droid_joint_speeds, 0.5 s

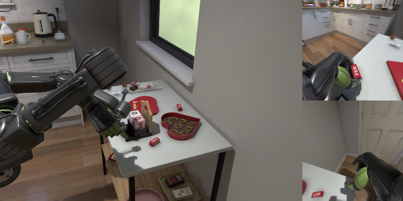R joints 128 24 -125 131 -89 105 35, 393 -228 187, 60 -18 -78, -31 -95 -2, 41, tips 15 8 124, 15 85 125, 6 43 74, -10 41 66, -21 39 59. L joints 81 -8 -108 53 -112 115 19, 540 84 21, 48 36 -80, 60 -80 0, 30, tips 15 -15 125, 15 -77 126, 6 -43 74, -10 -40 66, -21 -39 59. Torso joints 337. Base. Camera -13 -853 709, 58 66 -47, 76 -65 2

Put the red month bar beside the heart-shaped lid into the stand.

[0.02, 0.01, 0.01, 0.00, 0.01, 0.01, -0.01, 0.57, 0.000, 0.000, 0.000, 0.000, 0.000, 0.000, 0.000, 0.000, 0.000, 0.000, 0.000, 0.000, 0.000, 0.000, 0.000, 0.16, 0.05, -0.02, 0.15, 0.19, 0.01, 0.12, 0.87, 0.001, -0.026, -0.006, 0.003, 0.029, -0.007, 0.000, 0.000, -0.008, 0.001, 0.000, -0.007, 0.001, -0.002, -0.007, -0.007, 0.000, 0.000, 0.000]
